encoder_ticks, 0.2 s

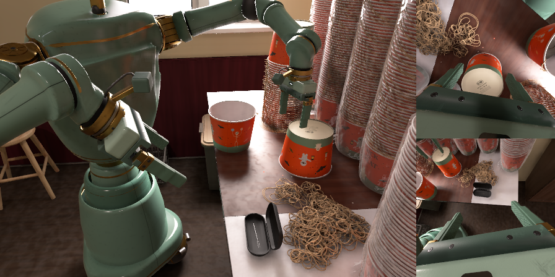R joints 86 49 -50 95 -112 93 132, 598 -200 324, 32 59 -74, 88 -47 0, 110. L joints 127 44 -127 84 -92 85 -111, 578 308 200, 1 -5 -100, -89 46 -3, 95. Torso joints 237. Camera 948 -480 632, -58 63 -52, 75 67 -2
3025,2610,1479,3126,769,3112,3545,110,3494,2549,606,3007,997,3016,786,95,237

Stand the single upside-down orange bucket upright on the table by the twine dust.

3025,2610,1478,3126,769,3112,3546,110,3500,2558,603,3025,931,3045,732,95,237
